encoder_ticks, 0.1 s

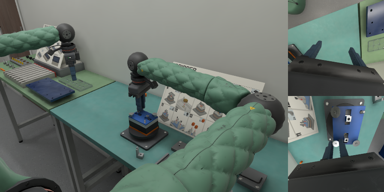R joints 86 21 -85 95 -94 94 166, 775 70 968, 0 0 -100, -100 4 0, 21. L joints 103 63 -97 98 96 -93 -10, 785 460 1064, 0 0 -100, 71 71 0, 88. Torso joints 638. Camera 6 -389 1487, 77 44 -46, 47 -88 -5
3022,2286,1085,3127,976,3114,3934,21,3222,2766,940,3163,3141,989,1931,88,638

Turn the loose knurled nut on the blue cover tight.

3022,2287,1085,3127,976,3114,3929,34,3222,2766,940,3163,3141,989,1931,88,638
